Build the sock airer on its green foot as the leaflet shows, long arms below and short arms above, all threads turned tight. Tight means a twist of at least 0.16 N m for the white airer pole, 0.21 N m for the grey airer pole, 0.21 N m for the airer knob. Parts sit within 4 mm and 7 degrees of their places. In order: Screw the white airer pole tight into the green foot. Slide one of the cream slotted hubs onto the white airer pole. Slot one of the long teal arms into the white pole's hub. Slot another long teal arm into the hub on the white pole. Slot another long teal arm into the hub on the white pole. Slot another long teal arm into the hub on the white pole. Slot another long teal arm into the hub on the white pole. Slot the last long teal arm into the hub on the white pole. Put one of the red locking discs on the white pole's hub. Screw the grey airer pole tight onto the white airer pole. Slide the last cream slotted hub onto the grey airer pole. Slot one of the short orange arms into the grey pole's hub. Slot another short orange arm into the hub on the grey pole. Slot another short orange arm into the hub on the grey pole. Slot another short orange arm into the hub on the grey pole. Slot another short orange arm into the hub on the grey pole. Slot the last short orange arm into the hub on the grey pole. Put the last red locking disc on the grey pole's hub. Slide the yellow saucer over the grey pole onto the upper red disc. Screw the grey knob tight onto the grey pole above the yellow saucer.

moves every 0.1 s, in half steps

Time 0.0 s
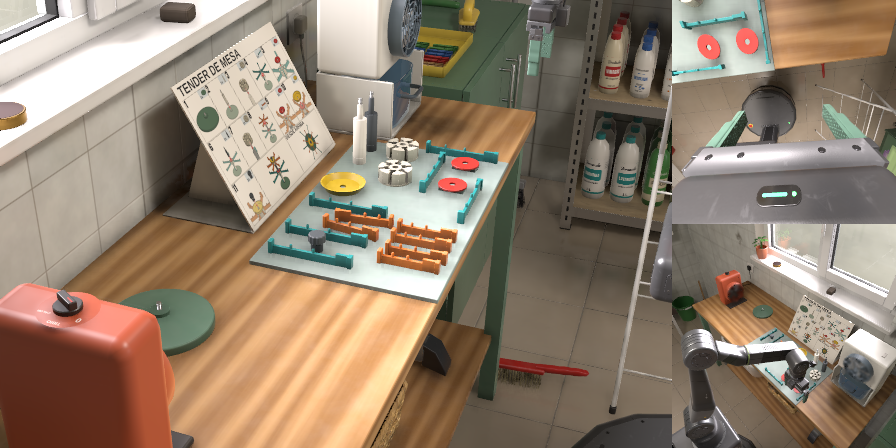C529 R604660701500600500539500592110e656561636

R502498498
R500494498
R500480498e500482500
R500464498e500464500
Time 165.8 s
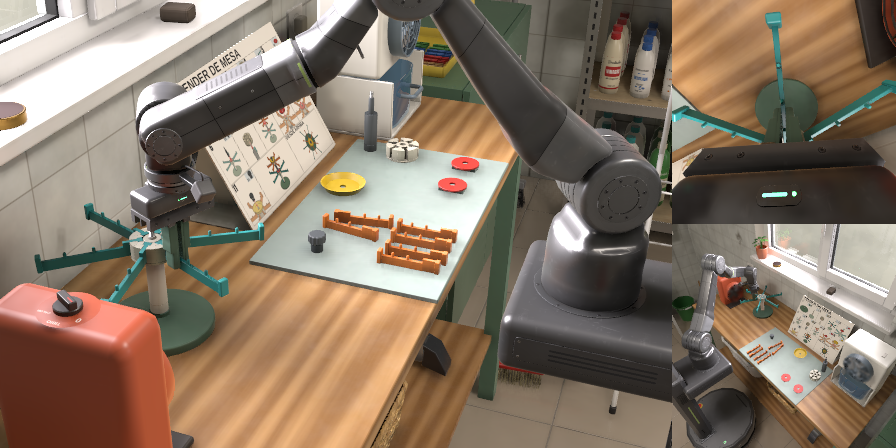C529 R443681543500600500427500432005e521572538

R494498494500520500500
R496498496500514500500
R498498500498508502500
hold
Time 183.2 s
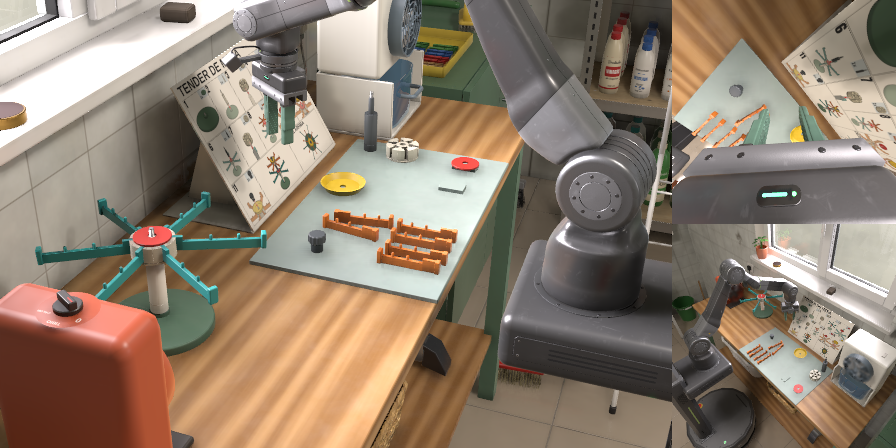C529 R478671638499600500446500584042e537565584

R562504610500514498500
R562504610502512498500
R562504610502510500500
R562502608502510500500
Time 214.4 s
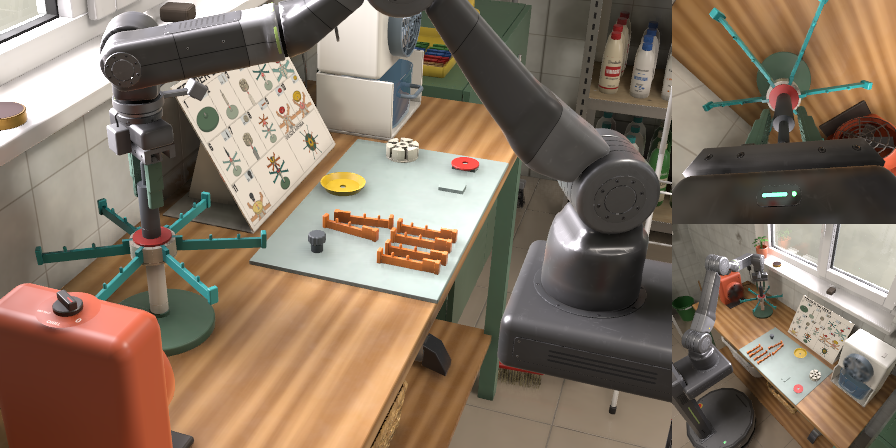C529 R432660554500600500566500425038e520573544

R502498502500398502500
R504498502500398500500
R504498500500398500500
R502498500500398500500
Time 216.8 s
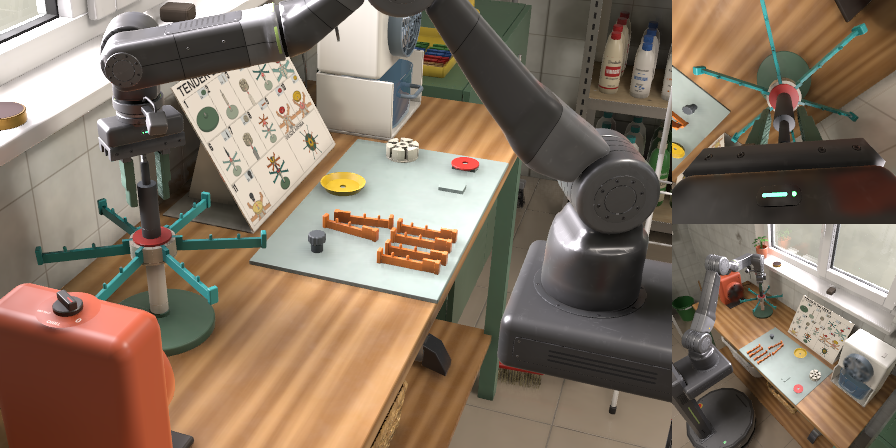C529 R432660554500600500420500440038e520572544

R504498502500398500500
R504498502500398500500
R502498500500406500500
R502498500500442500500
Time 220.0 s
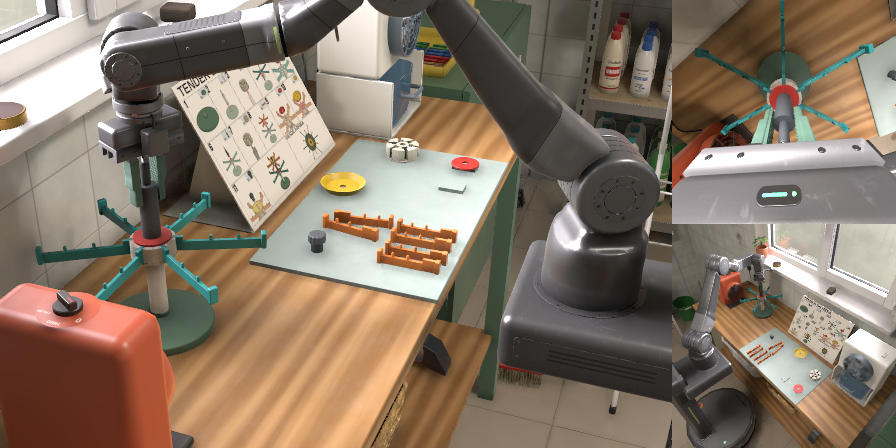C529 R432660554500600500580500560027e520572544

R504498500500602500500
R504498500500602500500
R504498500500602500500
R504498500500602500500
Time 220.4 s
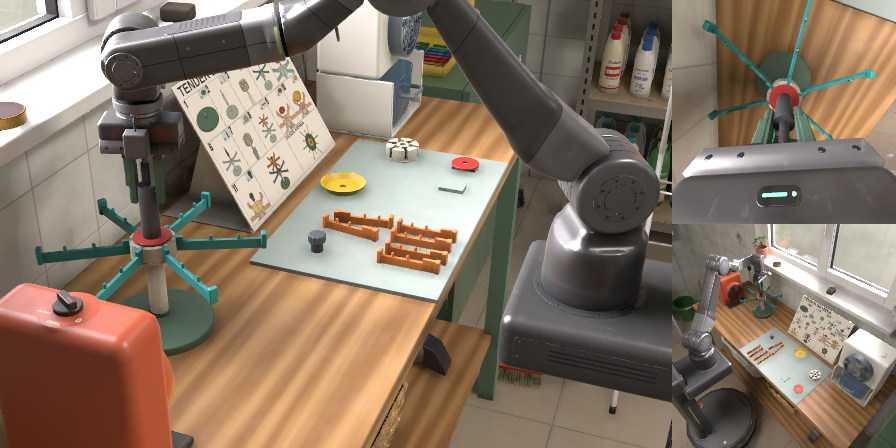C529 R432660554500600500599500487027e520572544

R504500500500602500500
R504500500500602500500
R502500502500602500500
R502500502500602500500
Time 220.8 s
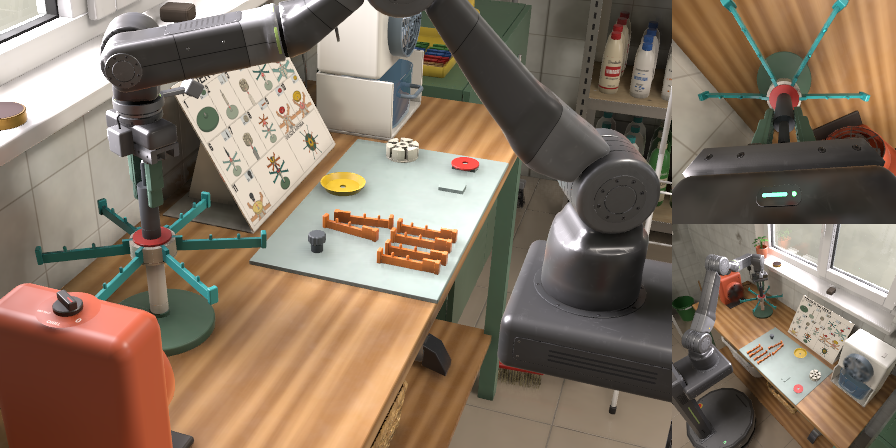C529 R432660554500600500562500421027e520573544

R502500500500594500500
R502500500500558500500
R502498502500522500500
hold
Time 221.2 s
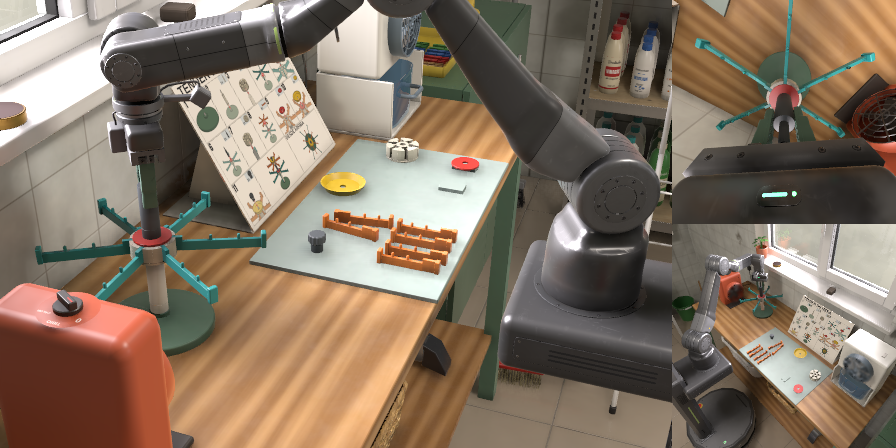C529 R432660554500600500530500405027e520573544

hold
R502498500500498500511
hold
hold
hold
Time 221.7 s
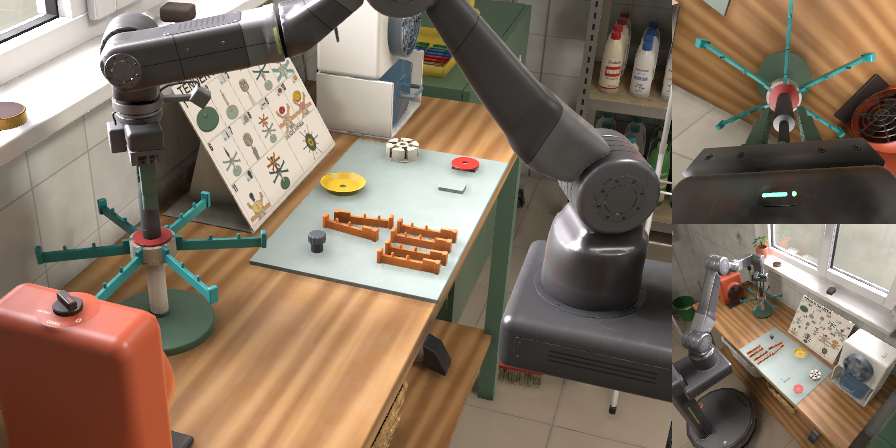C529 R432660554500600500531500405038e520573544

R504498502500494500500
R504498502500458502500
R504498502500418502500
R504498500500400500500
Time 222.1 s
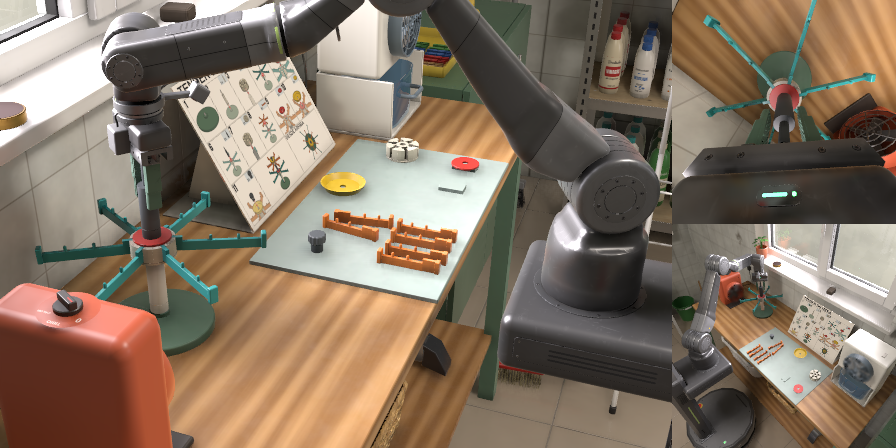C529 R432660554500600500559500419038e520572544

R502498500500396498500
R502500502500396500500
R502498502500398500500
R504496502500398500500
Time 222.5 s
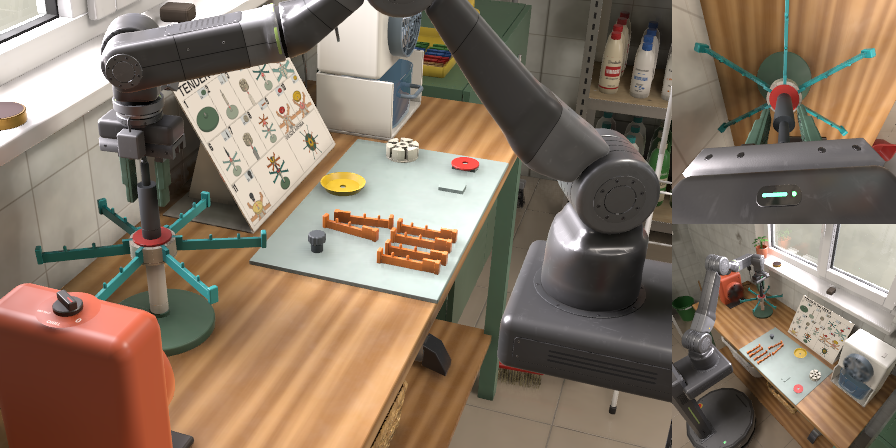C529 R432660554500600500599500484038e520573544

R504498500500396500500
R502498500500396500500
R502498500500396500500
R502498502500398500500
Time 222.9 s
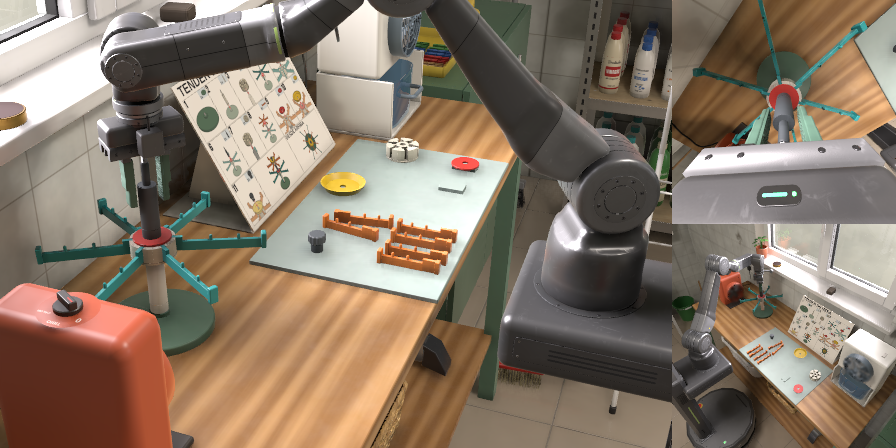C529 R432660554500600500581500558038e520573544

R504498502500398500500
R504498502500396500500
R502498500500396500500
R502498500500398500500
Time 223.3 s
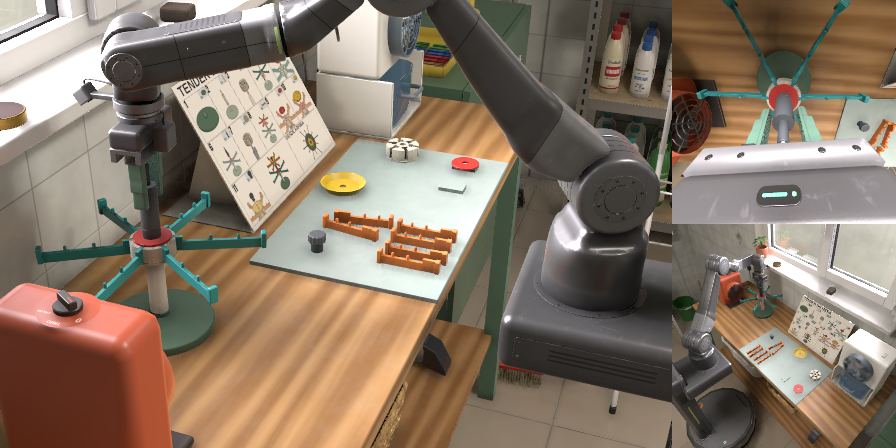C529 R432660554500600500516500599038e520573544

R502498500500398500500
R504498502500396500500
R504498502500404500500
R502498502500440500500
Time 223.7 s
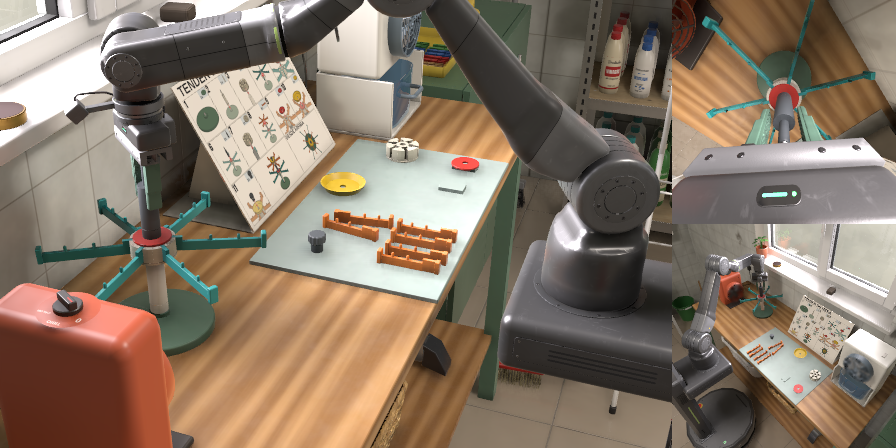C529 R432660554501600500444500583038e520573544

hold
hold
R504498500500500502462
hold
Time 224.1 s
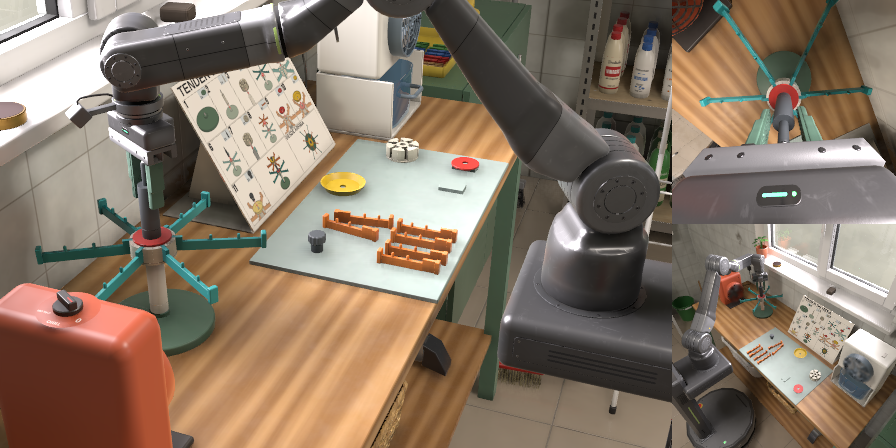C529 R432660554500600500437500577038e520572544

hold
hold
hold
hold
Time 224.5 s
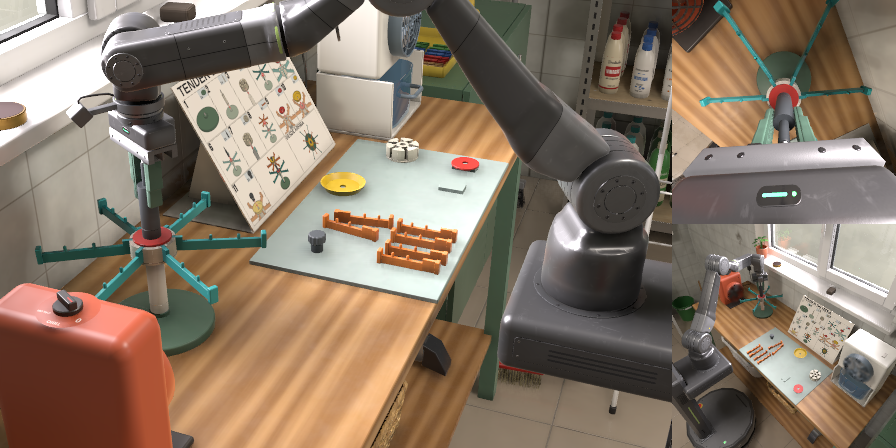C529 R432660554500600500436500577027e520572544

R502500502500508500500
R502500502500544500500
R502500502500584500500
R502498500500602500500
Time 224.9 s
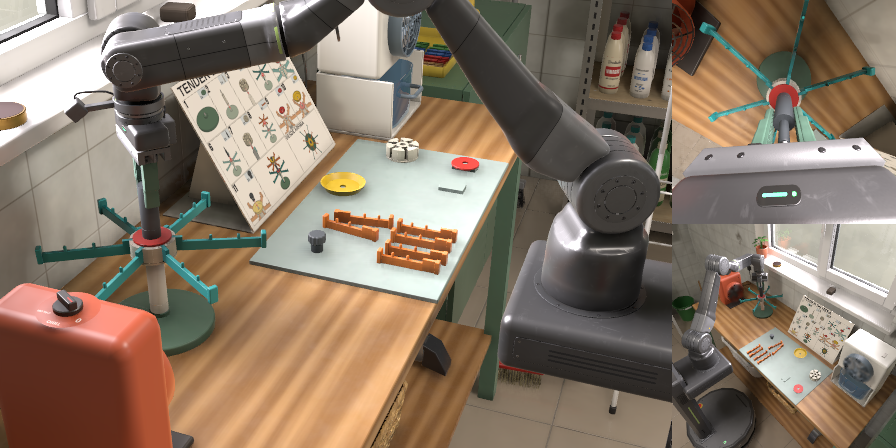C529 R432660554500600500465500594027e520572544

R502498500500604500500
R502498502500604500500
R502498502500604500500
R502498502500604500500
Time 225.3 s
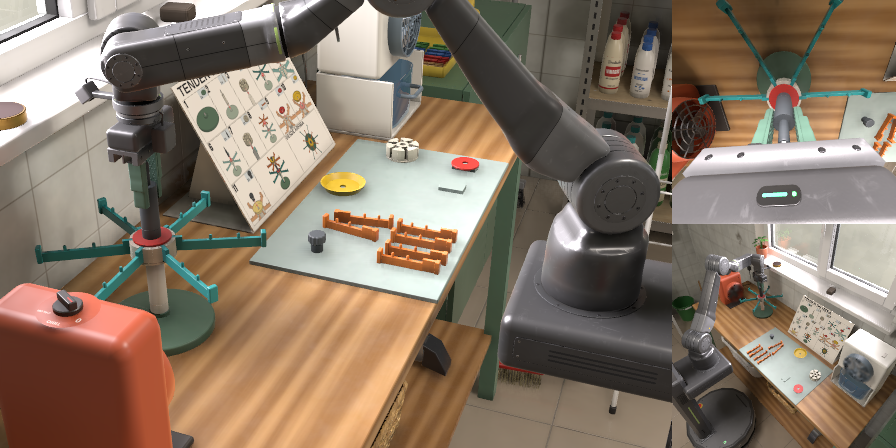C529 R432660554500600500541500591027e520573544

R502498502500606500500
R504498502500606500500
R504498502500604500500
R502498502500604500500
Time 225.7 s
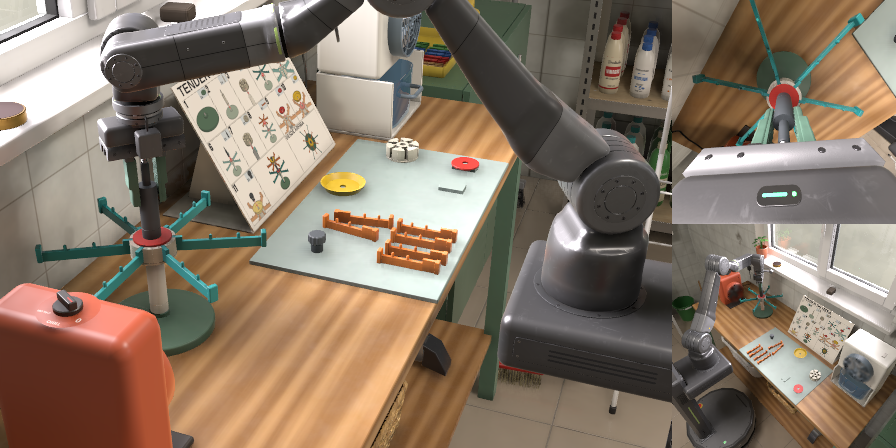C529 R432660554500600500594500535027e520573544

R502498502500606500500
R504498502500606502500
R504498502500606502500
R504498502500608500500
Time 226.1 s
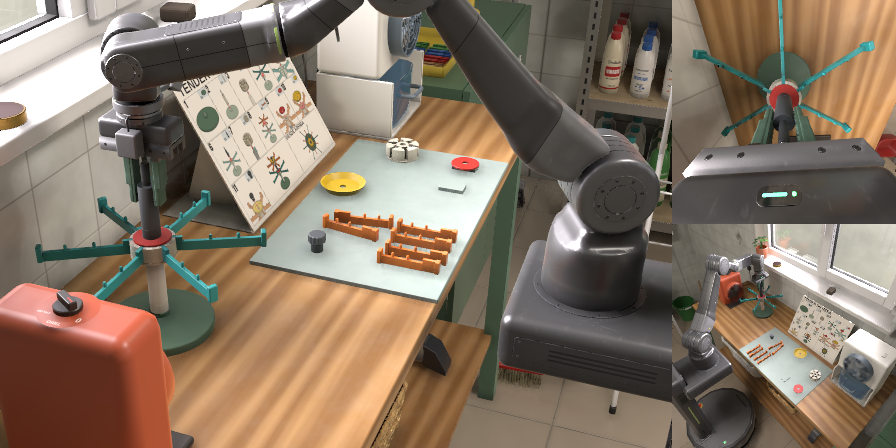C529 R432660554500600500591500459028e520573544

R502498502498604500500
R502498500500586502500
R502498500500568500500
R502498502500548500500
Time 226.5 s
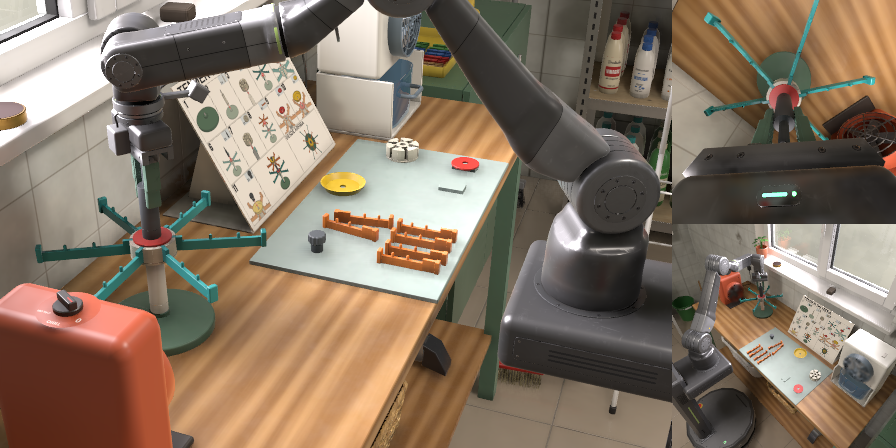C529 R432660554501600500548500412028e520573544

R504498502500530502500
R502498502500520500500
R502498500500516500500
R502498500500512502500
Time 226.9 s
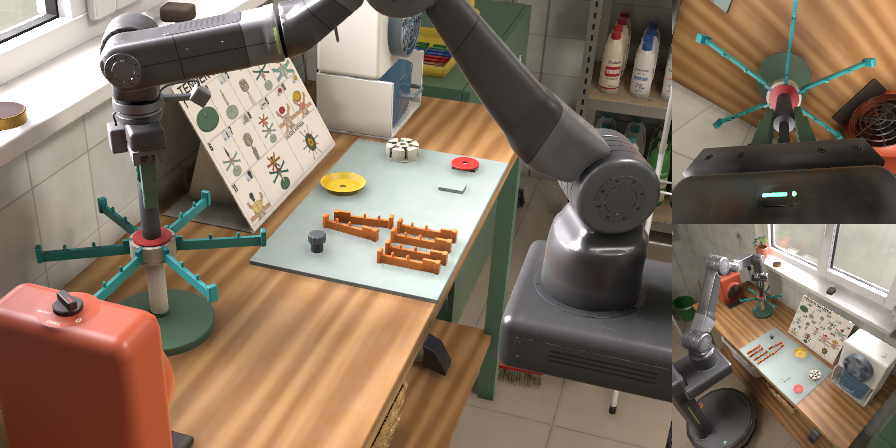C529 R432660554501600500534500406027e520573544

hold
R502498502500506500500
R502498502500504500500
hold
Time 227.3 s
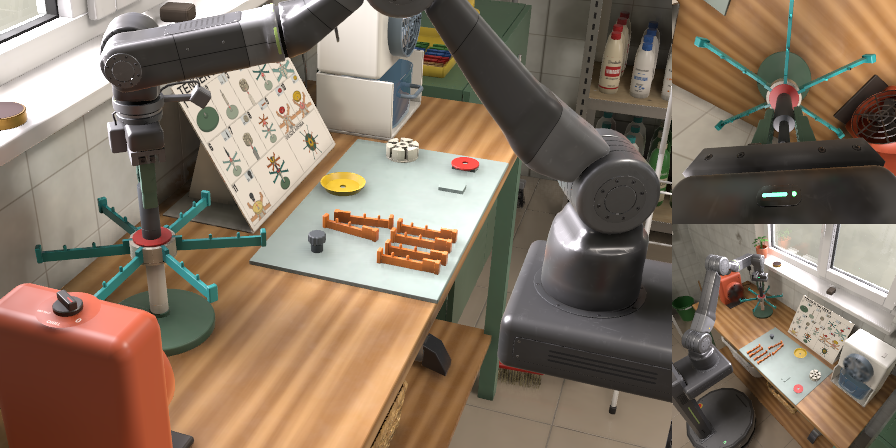C529 R432660554500600500531500405027e520573544

hold
R502498502500502500519
hold
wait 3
R504498500
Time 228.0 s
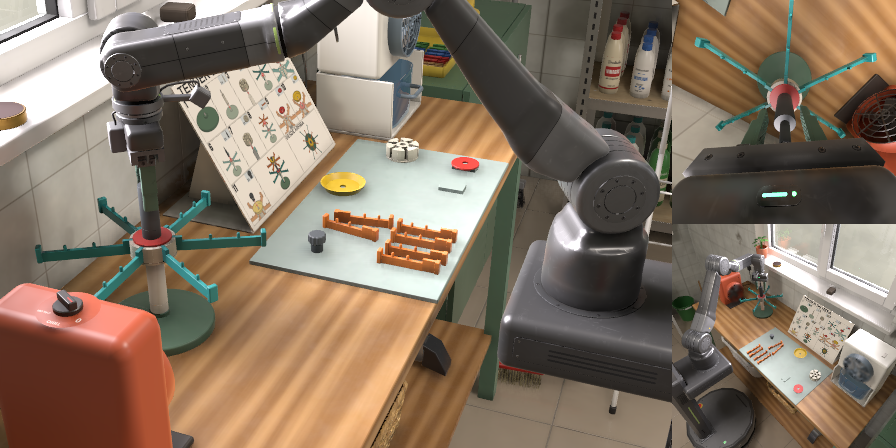C529 R432660554501600500530500405046e520573544

hold
hold
hold
R502484500
R504468502
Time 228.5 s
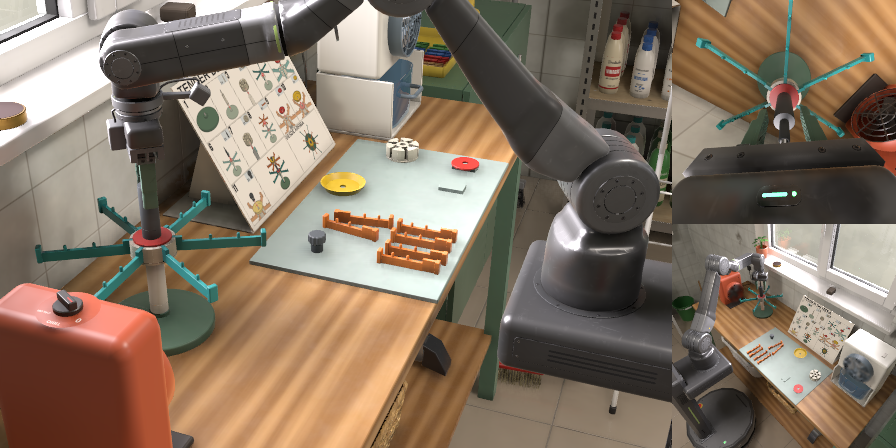C529 R432658554500600500530500405046e520572544

R506454504
R512450508
R526458518500502500500
R542472532
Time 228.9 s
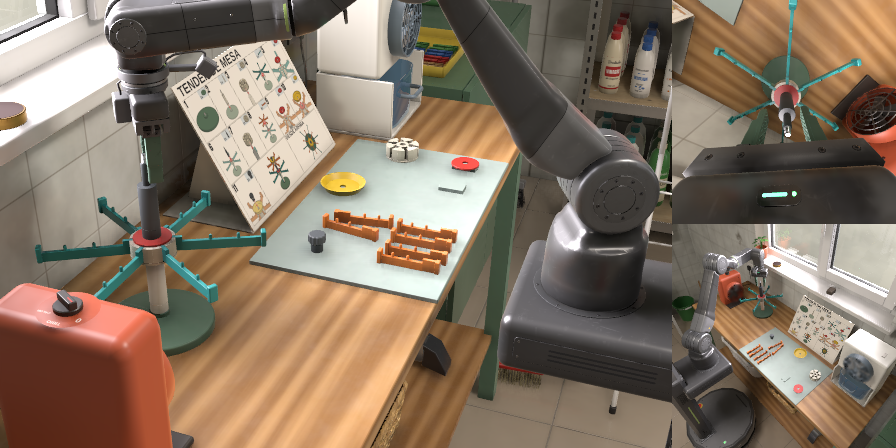C529 R436649557500600500530500405046e524568545

R562486550500504500500
R576496564500506500537
R586504574500508500500
R592514580500510500500
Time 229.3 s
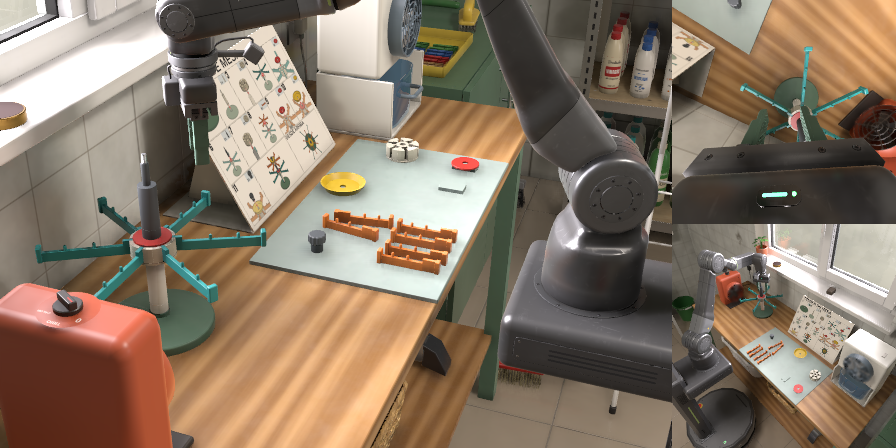C529 R452649571500600500525500403046e536559550

R592524584500512500500
R590532586500512500500
R588536588500514500500
R586536588502516498500
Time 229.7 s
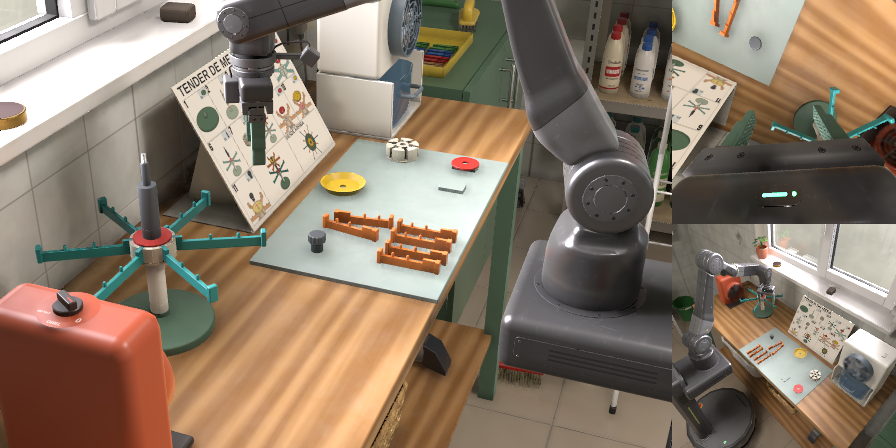C529 R472657590500600499515499401083e546554558

R584536590502516498500
R580538590500518500500
R578538592500520500500
R576536594502520500500
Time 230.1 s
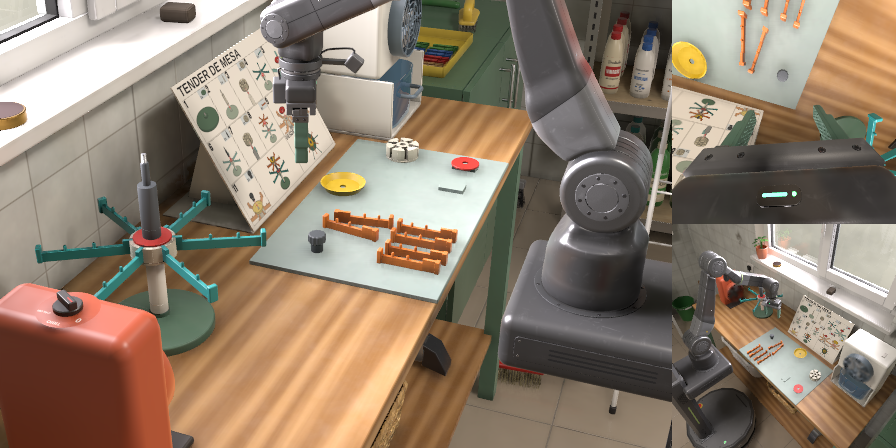C529 R489665611500600499501499400083e550552567

R574536596502520500500
R572536598502520500500
R570538600500520498500
R566538600500520498500
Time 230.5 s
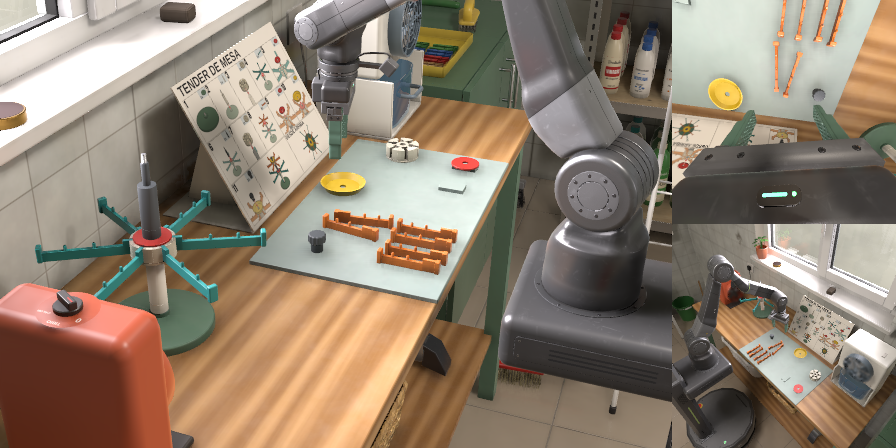C529 R504674632500600499485499401083e552555578

R562536602502522500500
R562536602502520500500
R560538604502520500500
R556538606502518500500
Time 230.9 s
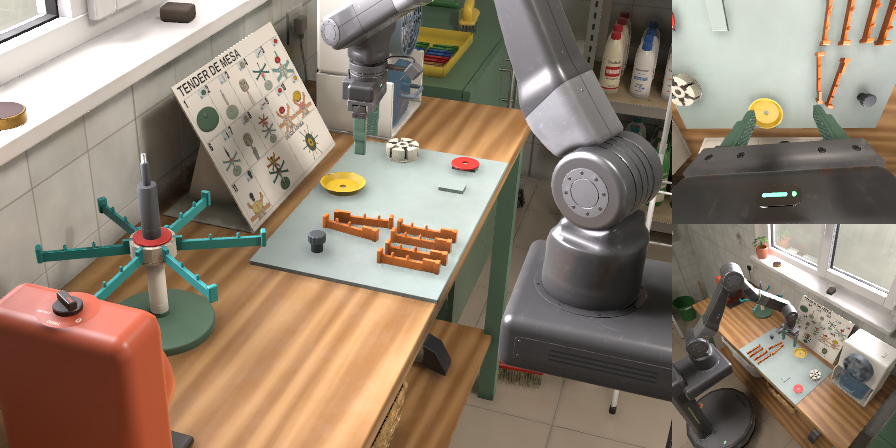C529 R517682655500600499470499405083e552561594

R554536608502516500500
R552536610502516500500
R550536610502516500500
R548536610502514498500
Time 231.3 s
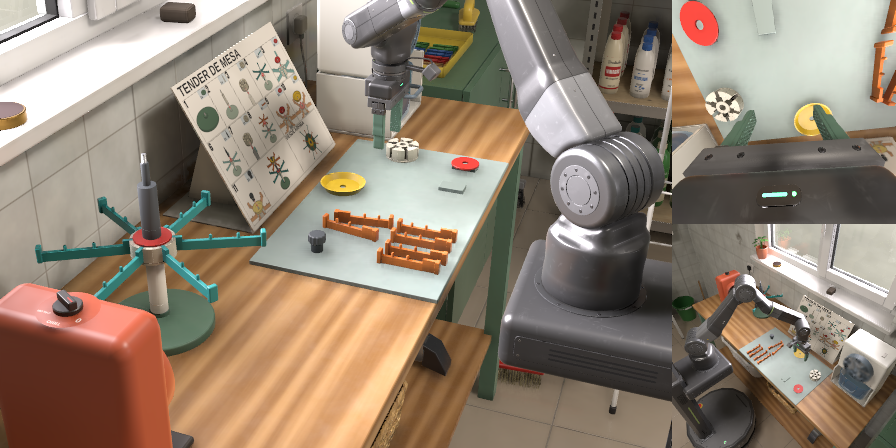C529 R528691680500600500459499409083e553571611

R544536610500512498500
R538538606500510500500
R532536590502508500500
R526532570502506500500
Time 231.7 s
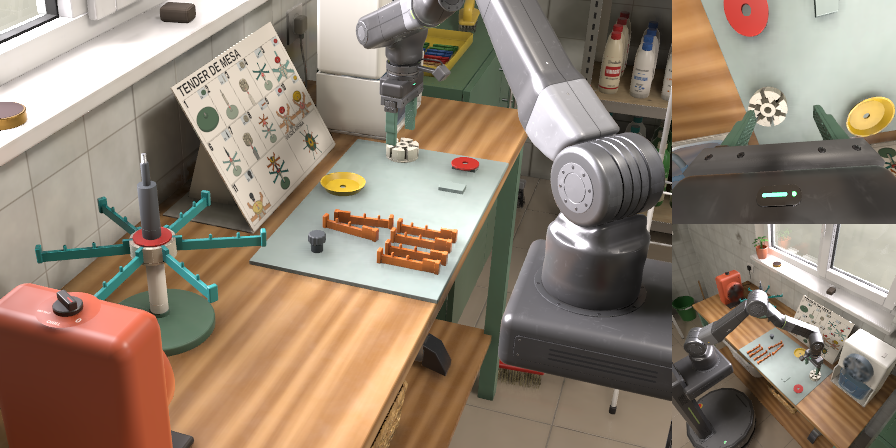C529 R536699702500600499453499412083e555586627

R516524546
R508518526
R504508510
R502500502
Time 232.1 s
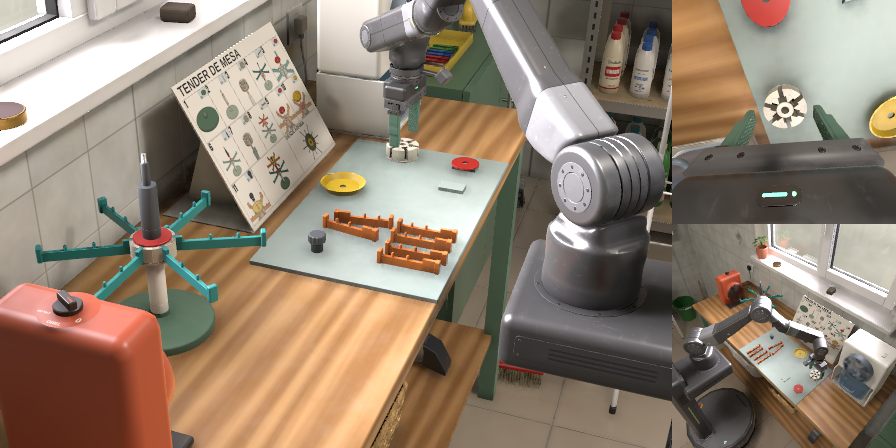C529 R538703707500600499452499412083e556593632

hold
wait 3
R500498496
R500498492
hold
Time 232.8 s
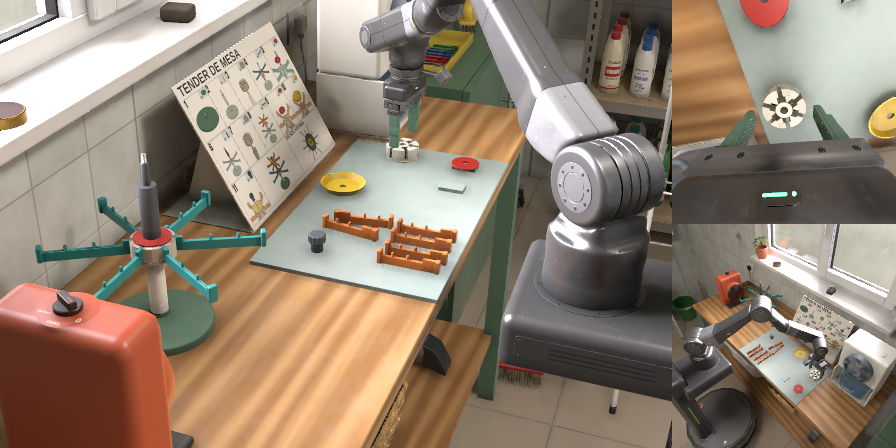C529 R537703707500600499452500412083e556592632

hold
hold
R500506500
R498516500
R498526498
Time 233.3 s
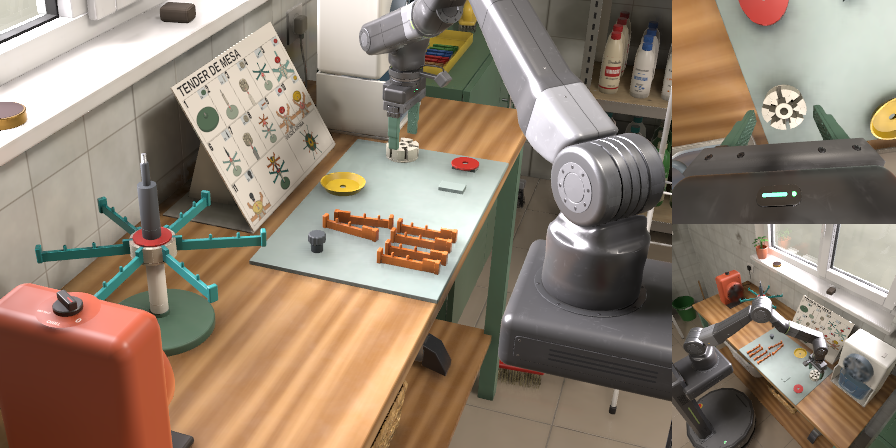C529 R537705707500600499452500412083e556594632

R500530498502502500500
R502524498
R502518498
R502510498
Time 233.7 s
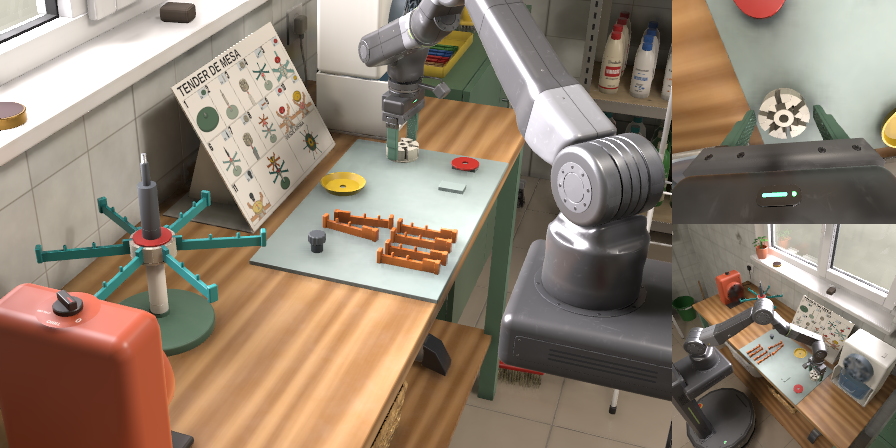C529 R537710707500600500451500413083e555597634

R500504498
hold
R500498496500500500460
R502498498500500500460
R502498498500498502460
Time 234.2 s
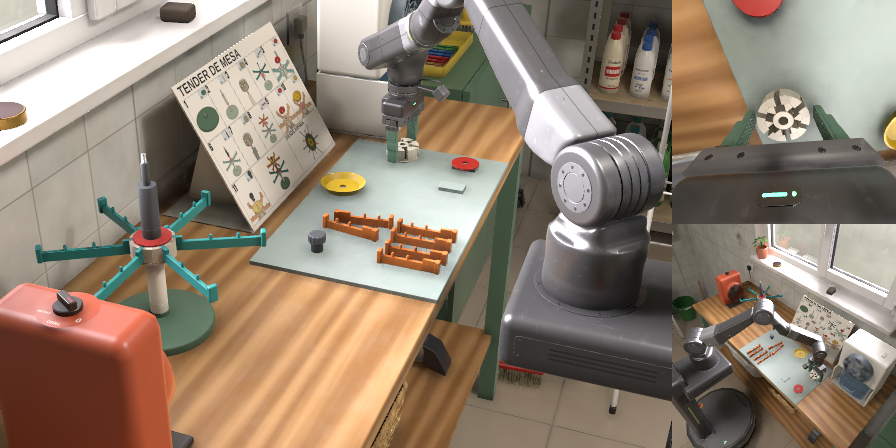C529 R537711707500600500451500413083e554597634

hold
R500496498500500500460
R500496498500502500490
R500498498500500500490
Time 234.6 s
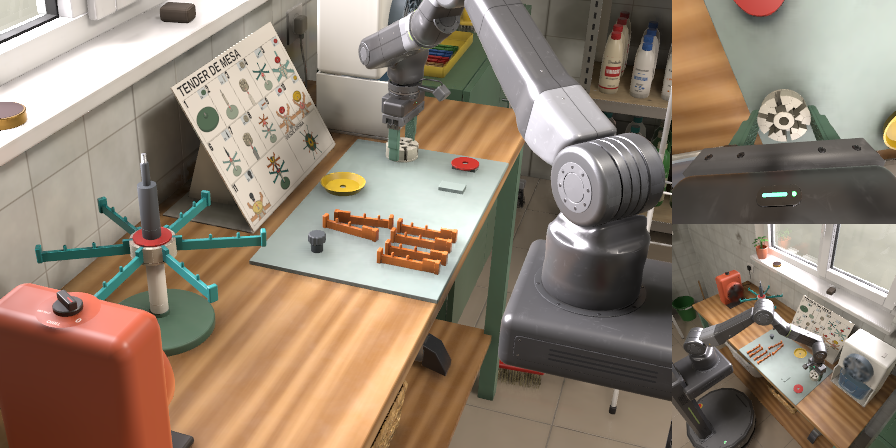C529 R537711707500600500451500413068e555597634

R502498498500500500490
hold
hold
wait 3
R502486496
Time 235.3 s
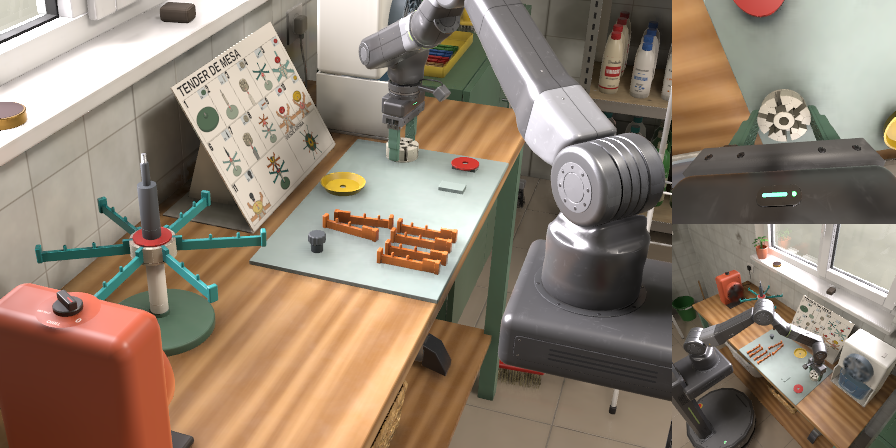C529 R537711707500600500451500413068e555597634

R500472496
R496454490502498500500
R488440478
R476432460500494500500
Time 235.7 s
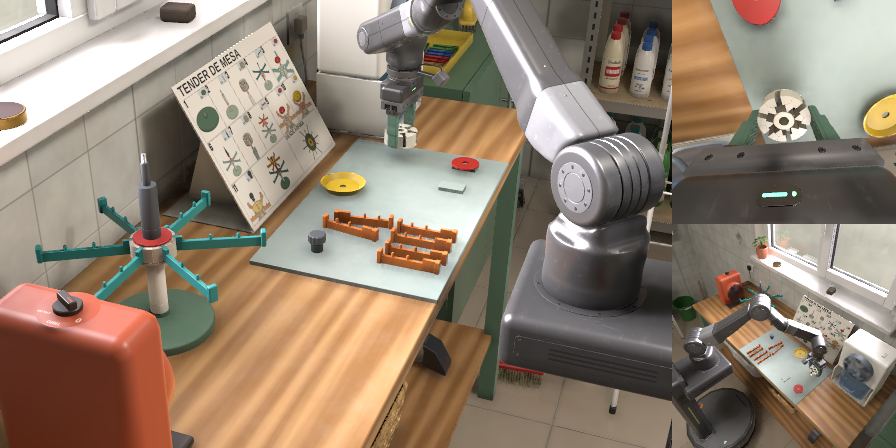C529 R535701704500600501453500412068e555591630

R462436442498490500500
R448442424500486500500
R438446408500484500500
R432446398500482500500
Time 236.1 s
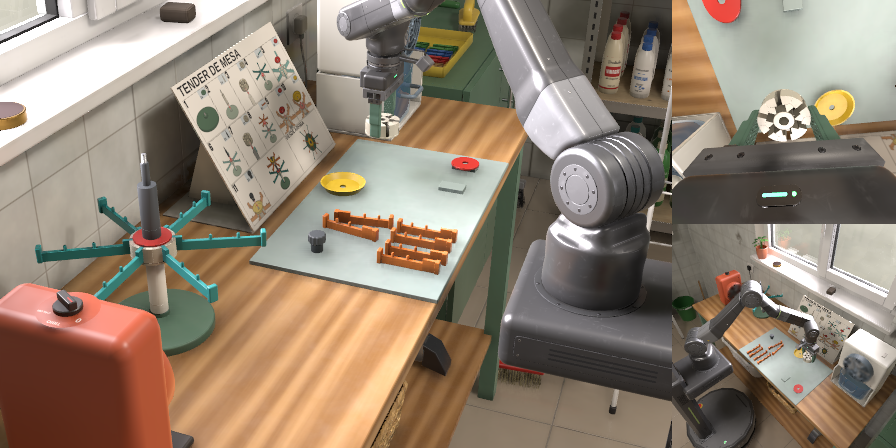C529 R523688687500600501463500407068e552578618

R430448396498482500500
R430448394498480500500
R430448394500478500500
R430448394500478500500
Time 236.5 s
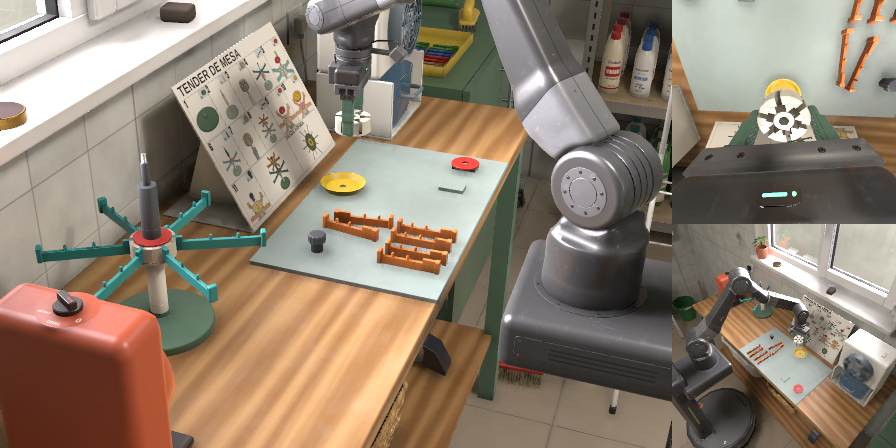C529 R507677664500600501478501403068e548567601

R430448394498478500500
R430450394498478500500
R430448394500478500500
R430448394500476500500
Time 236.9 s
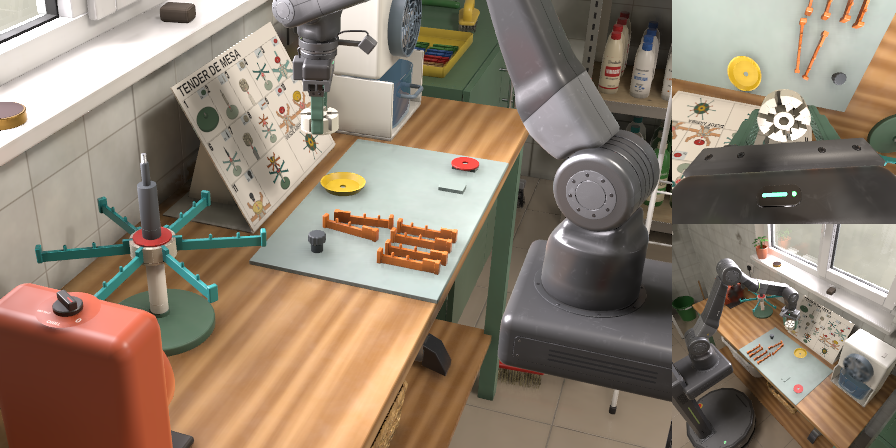C529 R492666641500600501495501400068e546560585

R430448394498476500500
R428450396498476502500
R428450396500478502500
R430448396500478500500
